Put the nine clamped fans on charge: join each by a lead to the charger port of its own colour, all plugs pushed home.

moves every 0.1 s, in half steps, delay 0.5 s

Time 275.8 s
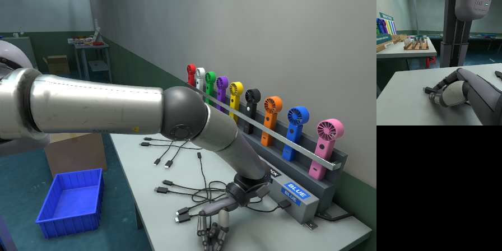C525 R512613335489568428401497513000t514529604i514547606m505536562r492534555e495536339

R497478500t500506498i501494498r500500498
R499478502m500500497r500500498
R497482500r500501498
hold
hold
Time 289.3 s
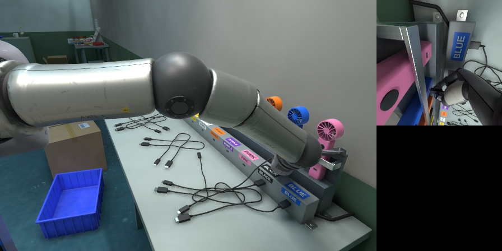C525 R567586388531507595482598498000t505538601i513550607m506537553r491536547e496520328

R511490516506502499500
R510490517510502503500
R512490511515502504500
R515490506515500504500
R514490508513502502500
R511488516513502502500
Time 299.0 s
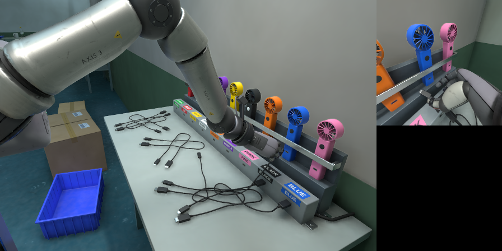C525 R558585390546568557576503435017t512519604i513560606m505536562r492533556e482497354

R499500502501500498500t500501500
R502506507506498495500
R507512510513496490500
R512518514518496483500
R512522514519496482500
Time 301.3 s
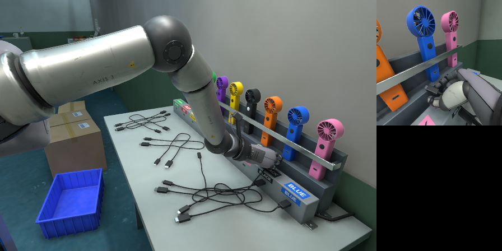C525 R561593394554554564577500436010t513523604i513555605m505536561r492534555e488510353

Rt501508498m500500497r500500497
Rt501509497i502491497
Rt501510497m500500497r500500498
Ri501491497r500500498
R497496500m500500497r500500498
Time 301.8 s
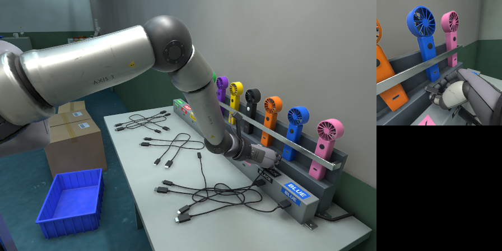C525 R561593394554555564577500436004t513527603i513550604m505536561r492534554e488510353

R496492499r500500498
R490484497m500500498r500501498
R485478494
R485482494e492478501
Ri502490497m500501499r500501499
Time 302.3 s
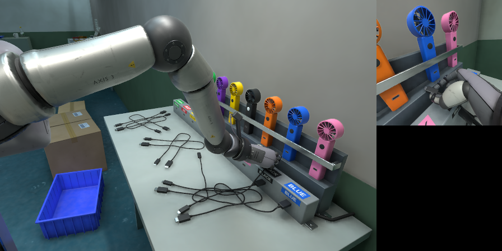C525 R561593394554555564577500436002t513528603i514549604m505537556r492534550e488510353

R494496501
hold
hold
hold
R478492489499492502500
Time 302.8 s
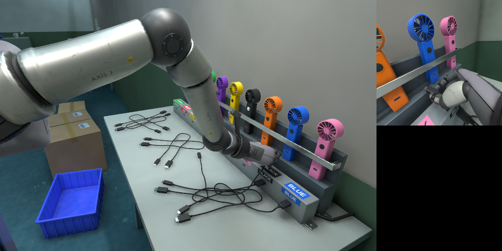C525 R560590393554554564577500436002t513528603i513549604m505537554r492535548e487506353

R456490479496484502500
R420486467495472504500
R393490472494464505500
R388502506491458506500
R394520548491456506500
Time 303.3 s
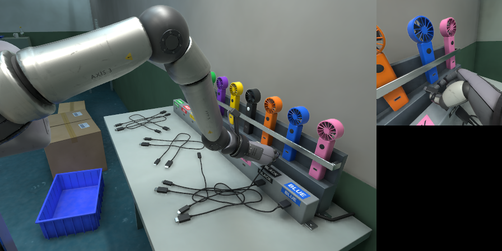C525 R559590393553555565577500436002t513528603i514549605m505538553r492536547e487506353

R408536586489456504500
R419546604489456504500
R427550610488456503500
R432556604490458503500
R446566582492464501500
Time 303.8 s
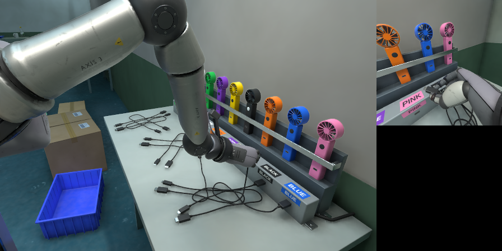C525 R539590392534560572590500457002t513528603i514549605m505538553r492536547e486498346

R462572557494472501500
R481566528494480501500
R492552511497486500500
R498536503
R497524500e500522510
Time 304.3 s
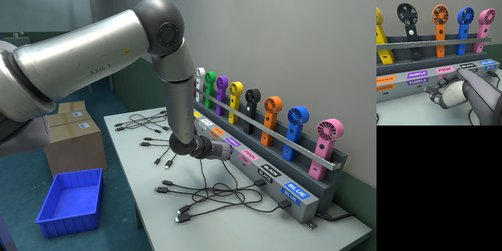C525 R523601413510566574599500487002t513528603i514549605m505538553r492536547e485506357

R499512502e498512509
R497506500t501507498i501492497r500501500
Rt500503499i500497499r500501500
Rt500499500i500501500r500499500
Rt500498500i500502500r500499500
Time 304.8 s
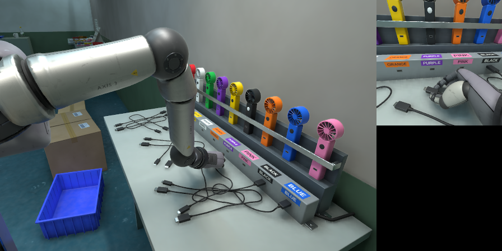C525 R521612416503568574600500497002t513528603i514549605m505538553r492536547e487516359

Rt500497500i500503500
Rt500496500i500504500
Rt500495500i499506500m500499504r500499504
Rt500496501i499505500m500499506
Rt500497501i499504500m500499506r500499505
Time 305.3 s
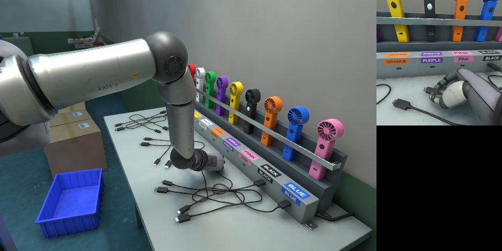C525 R521613416502568574600500497005t513527603i514551605m505538553r492535547e487517360

Rt500498501m500500505r500499505
Rm500500504
Rt500499500m500500502
Rm500500501
hold
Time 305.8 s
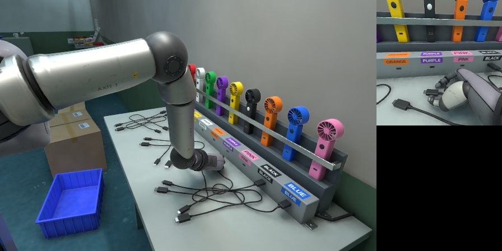C525 R521613416503568574600500497013t513521604i513558605m505536558r492534551e487516360

Rm500500501
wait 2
R499494502
R499488502
R497474500
R498466499t500504500i500497500
R504462491t500505500i500496500
R510466483
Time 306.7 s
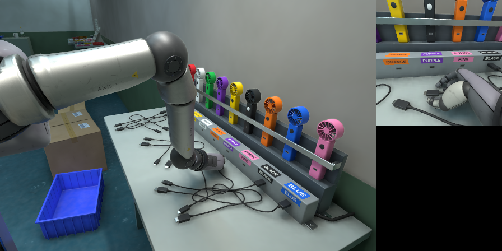C525 R521613416503568574600500497015t513520604i513559605m506536562r492533555e487516360

R513472480t500504500i500496500
R512478481t500504500i500496500
R507486488i500496500
R502492494t500501500i500499500
Rt500505499i501495499m500500499
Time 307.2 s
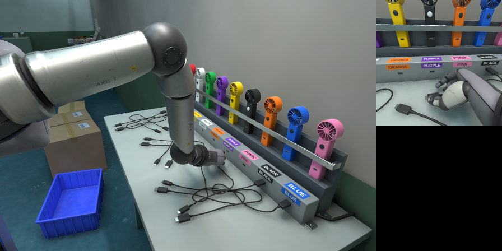C525 R521608416503568574600500497010t513523604i513556605m506536562r492533555e486511358

Rt500501500i500499500m500501500
Rt500505499i500495499m500500499
Rt500499501i500501501m500500501
R499500502499494502500t500503499i500497499m499500500
R501504506498482506500t500498501i500502501
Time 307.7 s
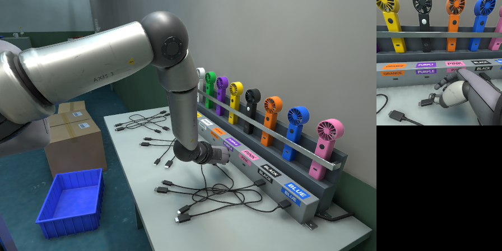C525 R524605413503568574600500497004t513527604i513552605m506536562r492533555e487508355

R502506507498470509500t500498500
R504508508499464512500
R502510507497462510500
R501510508497462510500
R500508510497462510500
R499508512497462510500
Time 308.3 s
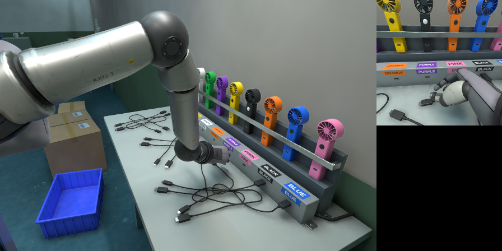C525 R524605413497568573600502502000t513530604i513549605m505537562r492533555e488509353

R504508508497466510500e521568426
R506508505497472508500e513562442
R509508502495480504500e506536479
R503508502496482502500
R499512504498484503500
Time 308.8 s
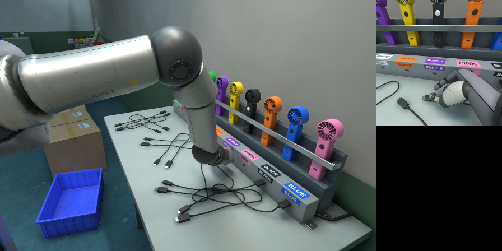C525 R523607415472568568595510529003t513528604i513550606m505537562r492533555e494517339

R498518506496484505500
R498520503496488505500
R499516502
R497512500
R496506499
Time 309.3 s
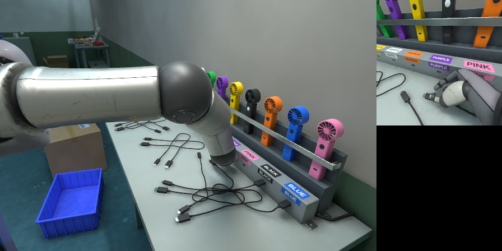C525 R524609416457568560588516545003t513528604i513550606m505537562r492533555e495524336

R494504498502500497500
R493502500
R491502498503500492500t498500501
R490502497506500489500
R487502498508500486500
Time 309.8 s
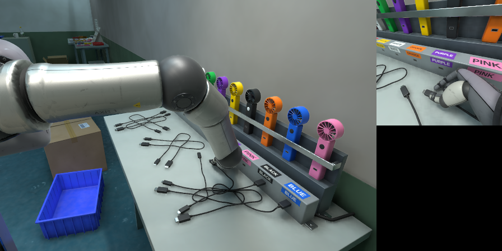C525 R524613416451567556584519551003t513528604i513550606m505537562r492533555e494524342

R485504496510500483500t497500500
R487502498512500481500e503540437
R488502496513500480500t497501499e501544443
R489500494509500482500t500503499i500494500m501500500e498532453
R490502493507500488500t500501500
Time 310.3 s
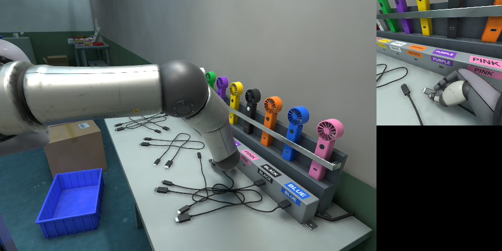C525 R523613416455568558585513551003t514528605i513550606m505537562r492533555e496527336

R492502494501500496500
R494502498499500502500t500505499i501493498
R496502499496500505500t500511496i502488495m500500498r500501498
R496498502t500515495i503484494m500500497r500500497
R496494502498500503500
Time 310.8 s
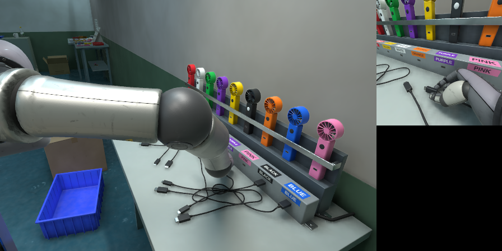C525 R521613415463568563586498552000t513530604i513549606m505537562r492533555e496534325

R496488502m500500497r500500498
R497482500t500510497i501489496m500500497r500500498
R497478500t501507498i500492497r500500498
R497480500m500500497r500500498
R499486502r500501499
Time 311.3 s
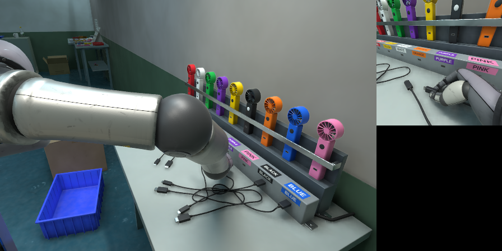C525 R521613414463569563586499551000t514531604i514547606m506537560r492534553e496534325

R499492502
hold
hold
R501488498492508504500e503472510
R505478494484518508500
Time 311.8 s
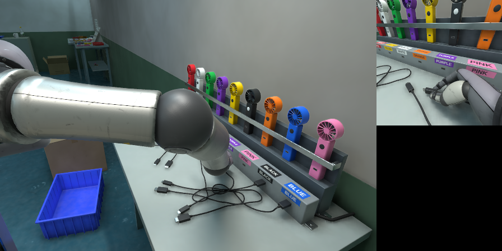C525 R520610414463568563586500551000t512530605i514547606m506537556r492534550e496532323

R511464486472532517500
R520456477463542522500
R529454469461552531500t501508498
R534456465463556535500t502510497i502490496r500501499
R532462464470558543500t502511497i502489496m500501499
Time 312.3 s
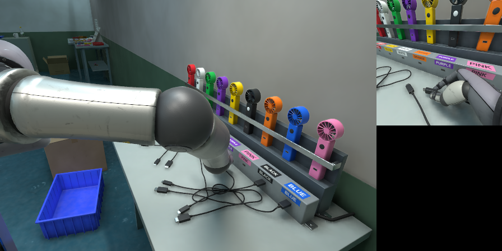C525 R521609414463569562587502549000t512530605i514547606m506537555r492535550e496528325

R531468466475556546500t502513496i502488496r500501498
R531474466483556550500t502514495i501487495m500501498
R532476464488556549500t502509497i501490497
R536478459495556549500t502507498i501492497m500499500
R539476455501556548500m500499501r500500501
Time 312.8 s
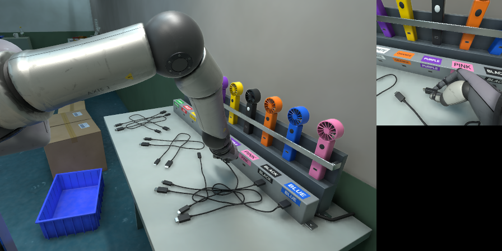C525 R526601409467577555594529516000t512530605i514546606m506537555r492535549e490504341

R540476450508558549500m500499502
R540476447512558547500
R539478449517558543500e512522441
R537478451521558541500e511524438
R536480452527558538500
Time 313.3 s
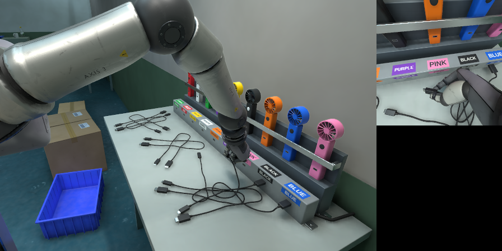C525 R533596401465570562576560476000t511530605i514546606m506537553r492536548e490501340

R536480452529558535500
R541480459533560530500
R547482465537560528500
R551486479538560523500
R554492491539560522500
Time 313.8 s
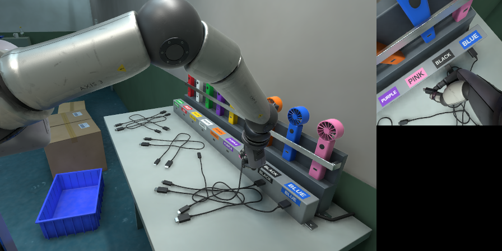C525 R542591391475551582538583460000t512530605i513546606m506537555r492536549e492506328

R549498505535554517500
R540500513532548511500
R529502515524536505500
R520500513518526503500
hold
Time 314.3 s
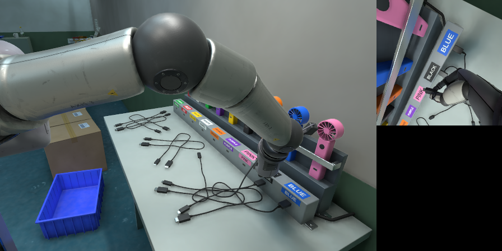C525 R553587384506526596503597474000t512530605i513546606m506537555r492536549e493512318

R504498505504508501500
hold
hold
hold
R502500501503496502500
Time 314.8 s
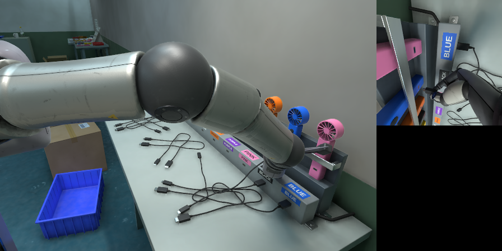C525 R562587386533508594491599494000t512530605i513546606m506537555r492536549e494517315

R505502504505494506500
R506504505505494506500
R505500506504496505500
hold
R500496503
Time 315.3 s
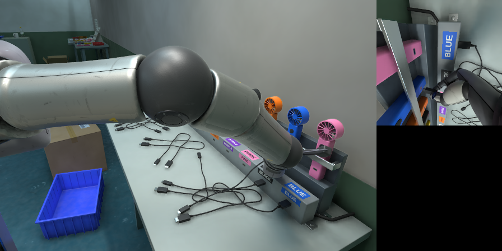C525 R562587386535507593490599496000t512530605i513546606m506537555r492536549e494518315

R500494500
R500492500
R499492502
R499492502
hold
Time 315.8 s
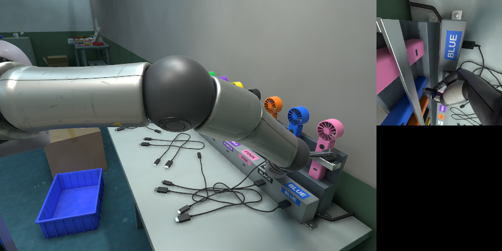C525 R564587387532506595487599498000t511530605i513546606m506537555r492536549e495520317

hold
hold
R500498503
R504498505503500500500
R504500505504500501500
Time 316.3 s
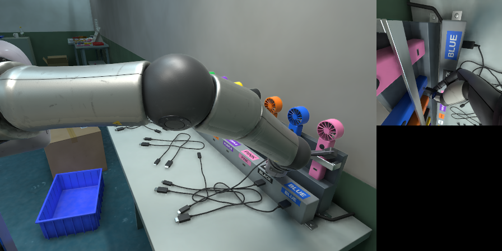C525 R564586387532506595487599498000t512530605i513547606m506537555r492536549e495520317

R505500504506500502500t502510497i502491497
Rt502511497i502489497m500501499
Rt502512496i502488496r500500499
R502498504t502513496i502486495m500501498
Rt503514495i503484494
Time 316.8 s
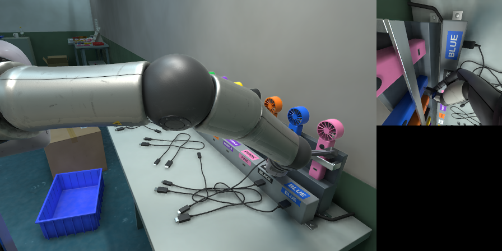C525 R564586387532505595487599499000t512530605i513547606m506537555r492536549e495521318

Rt503515495
Rr499500499
hold
hold
hold
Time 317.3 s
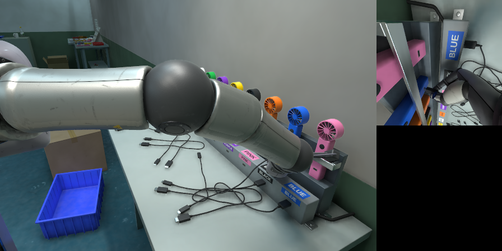C525 R564586387532504595486599501000t511531605i515547606m506538553r492536548e495522318

Rt504519492i496480490
R504496505503500500500t505522490i497477488
R504496508504500501500i498476487
R502496507506500502500i503474487
R505496506506500502500
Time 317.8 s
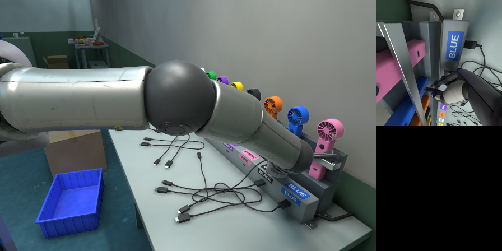C525 R564587387532504595486599501000t510533604i521546606m506538553r491536547e495522318

R507494508508500503500
R510494510508500503500
R512494511508500503500
R513494512508500503500
R513494512509500502500
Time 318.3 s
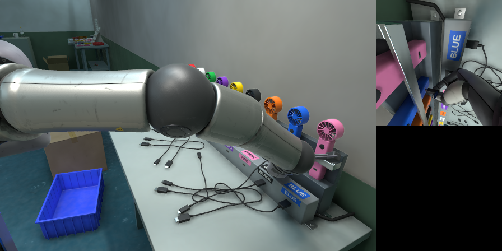C525 R565587387532502595484599503000t507534604i514547606m506538553r491536547e495523318

R512494514
hold
hold
R509492514501502498500
hold
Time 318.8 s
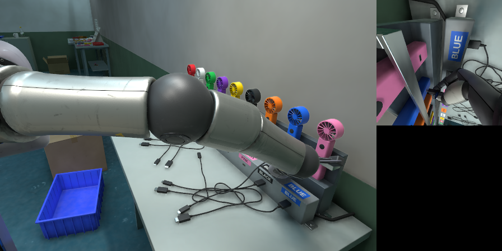C525 R566587387531498595481598508000t505535603i513547606m506538553r491536547e496527320

hold
R507490520506502502500
R505490524514502505500
R510488517517502508500
R514488508516502505500
R508492503510500503500
